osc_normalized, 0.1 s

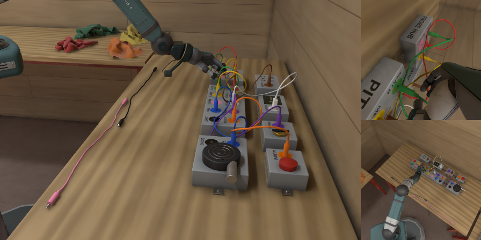R 695 -418 92, 28 -84 -47, 95 31 0, 10, tips 17 29 106, 18 65 108, 6 43 74. Base. Camera -84 -1176 481, 55 70 -46, 79 -61 0

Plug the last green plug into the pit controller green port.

[0.000, 0.000, 0.000, 0.000, 0.000, 0.000, 0.91, 0.003, 0.013, 0.003, 0.003, -0.015, 0.000, 0.000, 0.000, 0.000, 0.000, 0.000, 0.000]
